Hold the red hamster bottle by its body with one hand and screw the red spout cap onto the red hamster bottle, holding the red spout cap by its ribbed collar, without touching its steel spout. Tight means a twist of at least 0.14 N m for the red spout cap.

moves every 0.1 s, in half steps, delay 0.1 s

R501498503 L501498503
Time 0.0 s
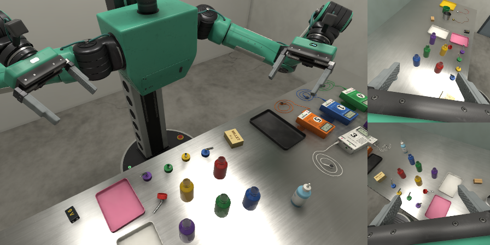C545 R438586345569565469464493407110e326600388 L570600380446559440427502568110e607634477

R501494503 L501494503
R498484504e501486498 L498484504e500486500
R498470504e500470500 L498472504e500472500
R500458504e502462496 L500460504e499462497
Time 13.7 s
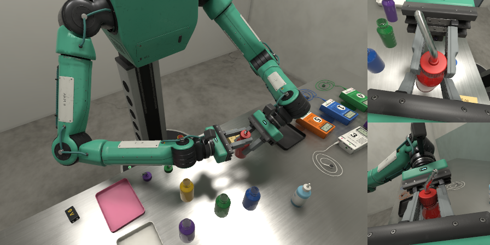C545 R547643373595503532532511406031e404649369 L541657372428564475468501595043e583638477

R500504504485498496500
R500502500486498496500
R501500498491500496500
R500498500494500498500
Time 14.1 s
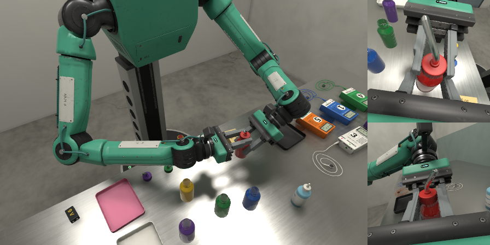C545 R547644373594504533533501405031e404650370 L541656372428564475467501594043e583638477

hold
hold
hold
R499498502501500498540
R499498502501500498540
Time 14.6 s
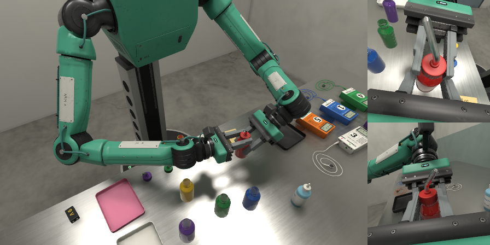C545 R547644373594504533533499405031e404650370 L541656372428564475467500594043e583638477

R499498502500500500540
R499498502500500500523
hold
hold
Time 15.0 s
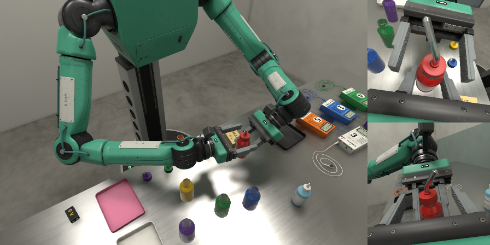C545 R547644372595503533533499405086e404650370 L541657372428564475467501594043e583638477

R497500501497500507500
R495500502492500518500
R489500500488500528500 L499500502
R486504498487498536500 L499506502
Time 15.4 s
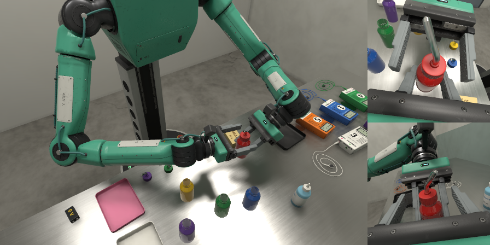C545 R547644373594510532533499405086e403645364 L541656372428564475467501594043e583638477

R483510495483498539500 L499516502
R483516495481498540500 L499526502
R484520497481498540500 L499532502
R486522498481498540500 L499538502
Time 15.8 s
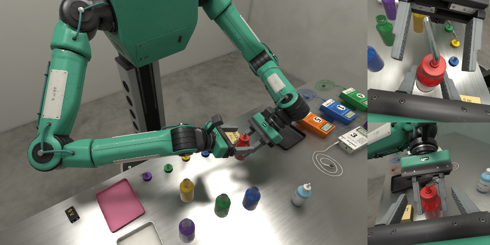C545 R544647371587539530534497406086e404630349 L541660372428564475467500594043e582639478

R490524498479496539500 L499540502
R496524498479496539500 L499538502
R499520502479494539500 L501532503
R500514504479492539500 L501524503
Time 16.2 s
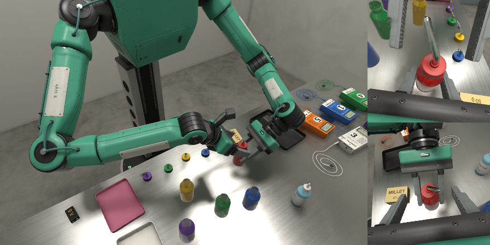C545 R542652370571566524537494407086e412624344 L541669372428564475467500595043e580641478

R503506503481494535500 L501514503
R503502503485494530500
R503500503489496526500
R501500503492496518500
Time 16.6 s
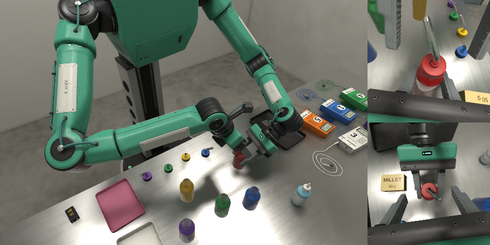C545 R543655371549585517544492411086e426618340 L541673372428564475467500595043e580642479

R500498504494496515500 L497498501500500500515
R501498503493498512500
R501496503493498512500
R501496503494498513500
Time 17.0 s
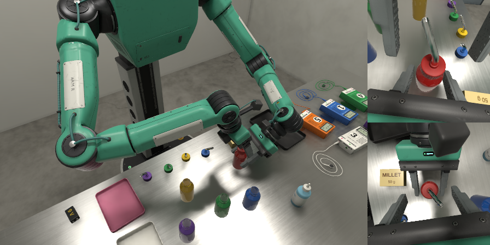C545 R543655371538592513547493412086e434614340 L541673372428564475467500595058e580642479

R501498503494498513500 L499498502498500506500
R501498503494498513500 L497498501496500514500
R501498503494498515500 L496500500492500523500e478520501
R502496501493498517500 L496500500489500530500
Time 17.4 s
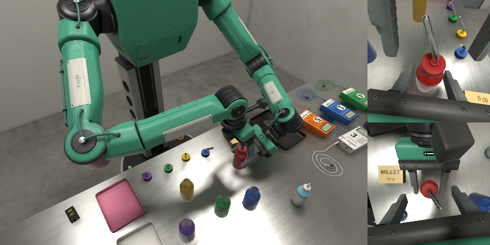C545 R544655371528595510549494413086e440611340 L541673372425560474467500595058e579643479

R503496503492498518500 L497500501488500534500
R503498503491498520500 L497498501485500535500
R503496503493498521500 L497498501487500529500
R501496503494498519500 L497498501492500523500
